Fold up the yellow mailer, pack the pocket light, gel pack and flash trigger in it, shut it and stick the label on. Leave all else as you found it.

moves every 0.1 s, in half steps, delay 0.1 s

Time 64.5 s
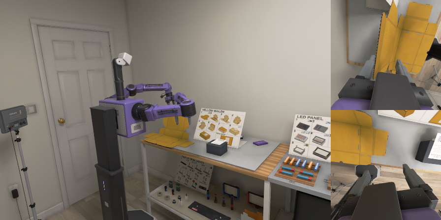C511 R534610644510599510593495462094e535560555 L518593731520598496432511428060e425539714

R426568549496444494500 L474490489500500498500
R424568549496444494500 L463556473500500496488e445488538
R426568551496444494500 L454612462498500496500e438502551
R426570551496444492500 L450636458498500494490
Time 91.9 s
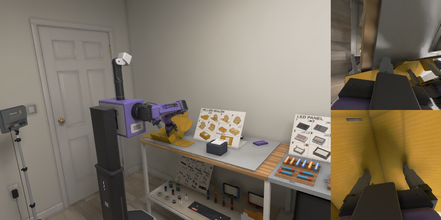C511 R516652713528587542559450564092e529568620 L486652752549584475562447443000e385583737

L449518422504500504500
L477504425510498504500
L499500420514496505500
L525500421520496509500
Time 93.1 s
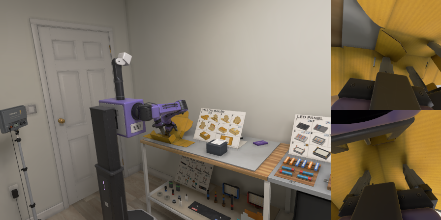C511 R516652713528587542559450564093e529568620 L494654726533594505572478434000e397576736

L436478499500502508500e451482514
L420446503498502512500e439468516
L426422509497502514500
L454428510498502512500
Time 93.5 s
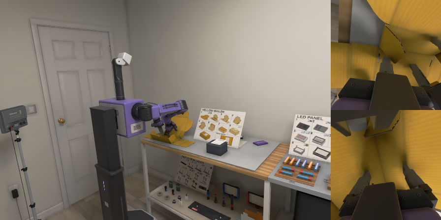C511 R516652713528587542559451564093e529568620 L487652726529595507572483433000e393573737

L476456507
hold
hold
L500500502498500502500
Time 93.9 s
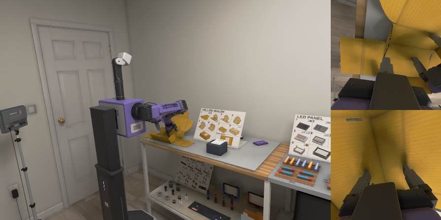C511 R516652713528587542559450564092e529568620 L481642727525597507573486433000e388568738

hold
hold
hold
R496490494e506500492 L465504523504498504500
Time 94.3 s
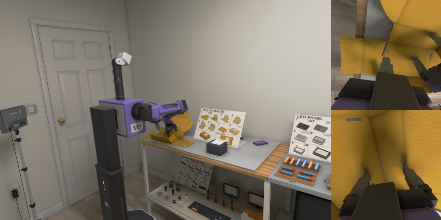C511 R516652713528587541559450564093e529568620 L481642727524597506573486433000e388568738

R491466484498500500500e511484482 L430508545506496508500e470500503
R500434462486502509500e519458465 L401518566504494508500e414500503
R514406441473502519500e524442453 L395524572500496508500e410508502
R535404421461504530500e526440443 L397538576498496508500
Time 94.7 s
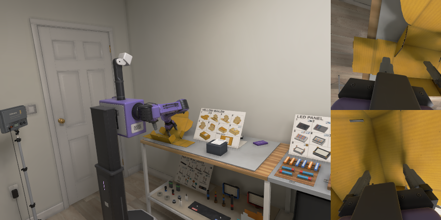C511 R516647710526588539560454565094e531566618 L471644734520597509574490434000e381567739

R546414408451502536500e524450441 L403548580498498512500
R554440396445500538500e520468447 L401552582503502516500
R552460392445498536500e514480459 L403548574505504518500
R537478416459498528500e509490474 L426532553507504516500
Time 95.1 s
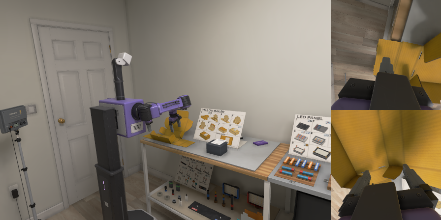C511 R522634695510598515567482572094e534558609 L455651746514599508575495434000e369570738

Re505498484 L455518528
L482506511502502504500
hold
hold
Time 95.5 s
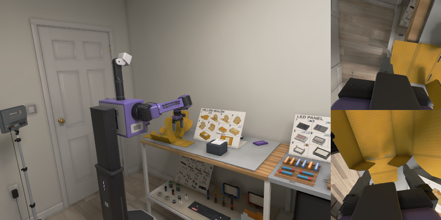C511 R526632687500600501567499574094e536557605 L448654751510599511574500433000e364571737

hold
R496514490498500500500 L498500496
R493528484496500502500 L498502494
R493536484494500504500 L498514494
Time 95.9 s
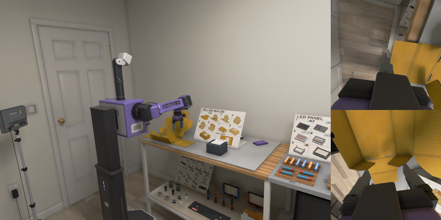C511 R526633687500600501567499574094e536557605 L448654751510599510574500433000e364571737

R496532488494500506500 L500524496
R489524486494500506500 L500524498
R483518481
R477520477498500500500
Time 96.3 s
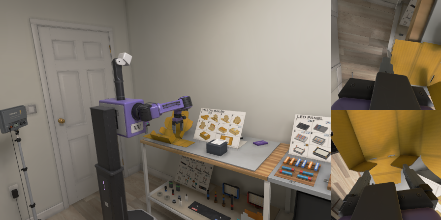C511 R525637684498600498567503574094e536559606 L448657751510599510574500433000e365571737

R479524477502500498494
R487528486502500498500
R496528494502500498480
R500530498
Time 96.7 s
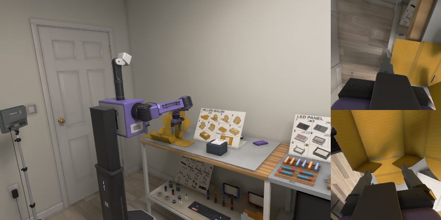C511 R522639681500600500568501574074e537559603 L447657750510599511574500433000e365572737

R500530498500500500483
R500534498498500502500
R502530500498500502478
R500532498
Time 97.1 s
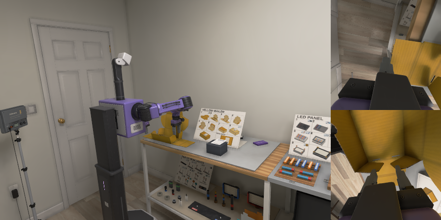C511 R522641681499600500568501574039e537559603 L447657751510599511574500433000e365572737

hold
hold
L502502502
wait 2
L502506504
